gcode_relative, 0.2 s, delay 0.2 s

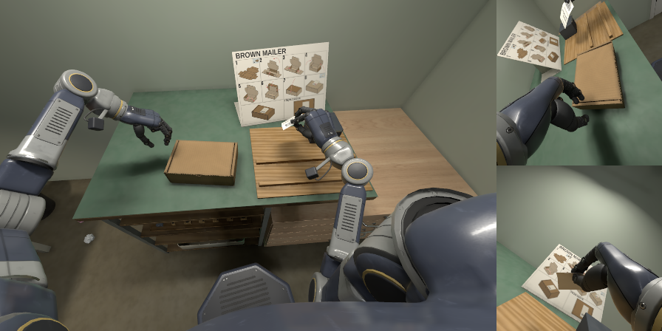R 506 -277 1024, 84 17 -52, 51 11 85, 0, tips 15 38 124, 23 48 125, 6 53 124, -9 41 61, -21 40 55. L 593 171 956, -4 2 -100, -14 99 2, 32, tips 15 -24 125, 24 -70 125, 6 -70 126, -10 -40 66, -21 -39 59. Base. Head -14 54. Camera 104 -18 1419, 56 -14 -81, -25 -97 0

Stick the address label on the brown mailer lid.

T1 G91 G1 X0.1 Y38.9 Z-0.5 A0.1 B-0.7 C-0.8 S0.0
T2 G91 G1 X0.0 Y0.0 Z0.0 A0.0 B0.0 C0.0 S31.4
